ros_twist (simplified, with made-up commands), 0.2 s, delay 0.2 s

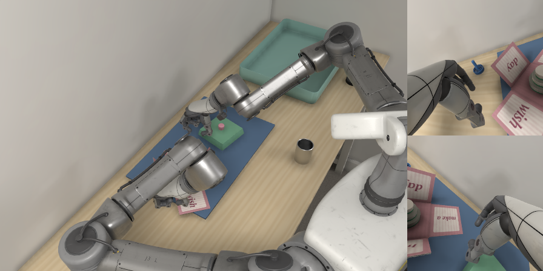R 686 -99 871, 0 6 -100, 89 45 2, 19, tips 16 26 123, 17 75 124, 7 47 80, -11 43 72. L 525 147 871, 7 -4 -100, -77 -64 -3, 19, tips 16 -26 122, 17 -75 124, 7 -47 81, -11 -43 72. Base. Camera -59 542 1850, 52 -47 -71, -68 -74 -1

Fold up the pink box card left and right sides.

right_twist: {linear: {x: 0.077, y: 0.092, z: -0.111}, angular: {x: -0.04, y: -0.07, z: 0.74}}
right_gripper: {position: 0.019}
right_thumb: {thumb_x: 0.000, thumb_y: 0.000, thumb_z: 0.000}
right_index: {index_x: 0.000, index_y: 0.000, index_z: 0.000}
right_middle: {middle_x: 0.000, middle_y: 0.000, middle_z: 0.000}
right_ring: {ring_x: 0.000, ring_y: 0.000, ring_z: 0.000}
left_twist: {linear: {x: -0.078, y: -0.091, z: -0.110}, angular: {x: 0.08, y: 0.08, z: 0.91}}
left_gripper: {position: 0.019}
left_thumb: {thumb_x: 0.000, thumb_y: 0.000, thumb_z: 0.000}
left_index: {index_x: 0.000, index_y: 0.000, index_z: 0.000}
left_middle: {middle_x: 0.000, middle_y: 0.000, middle_z: 0.000}
left_ring: {ring_x: 0.000, ring_y: 0.000, ring_z: 0.000}
cmd_vel: {linear: {x: 0.000, y: 0.000}, angular: {z: 0.00}}
